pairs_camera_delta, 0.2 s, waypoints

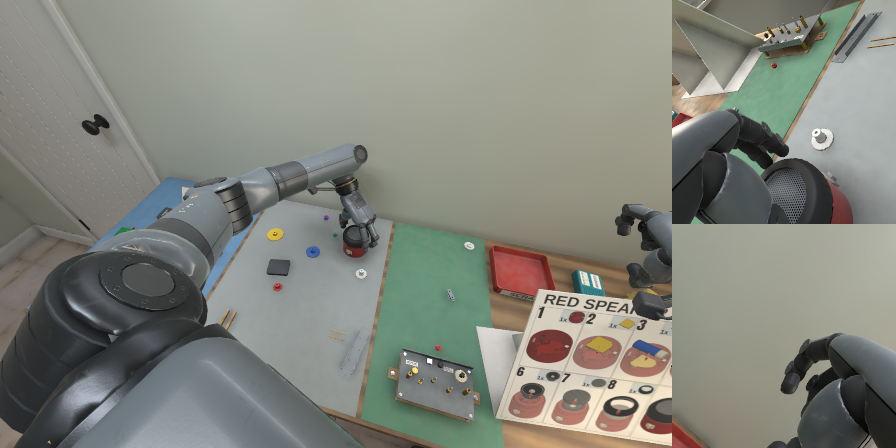R 458 41 436, 28 28 92, 19 -95 24, 26, tips 17 17 108, 27 75 109, 6 44 74, -13 40 67. L 58 33 814, 0 67 74, -66 -56 51, 90, tips 17 7 124, 28 -99 125, 6 -99 124, -13 -42 61. Base. Camera 1515, 0 -67 -74

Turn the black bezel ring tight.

R: position x=-1 y=+0 z=-1 grip=+1 thumb thumb_x=+0 thumb_y=+0 thumb_z=+0 index index_x=+0 index_y=+0 index_z=+0 middle middle_x=+0 middle_y=+0 middle_z=+0 ring ring_x=+0 ring_y=+0 ring_z=-1 | L: position x=-1 y=-4 z=-4 rotation rx=+0.0 ry=-15.1 rz=-16.0 grip=-2 thumb thumb_x=+0 thumb_y=-2 thumb_z=+0 index index_x=+0 index_y=+1 index_z=+0 middle middle_x=+0 middle_y=+0 middle_z=+0 ring ring_x=+0 ring_y=+1 ring_z=+5 | base forward=+0 left=+0 turn_left=+0.0
